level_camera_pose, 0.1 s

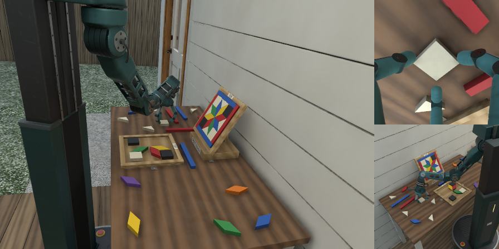R -79 580 1306, 0 100 0, 52 0 -86, 66, tips 0 -42 150, 36 21 149, -36 21 149. Base. Camera 1431, 4 42 91, 100 -9 0
R480645577500600500552500414066t500500500i500500500m500500500 B500500500

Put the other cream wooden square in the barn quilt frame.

R480649577500600500552500414059t500504499i495497498m505497498
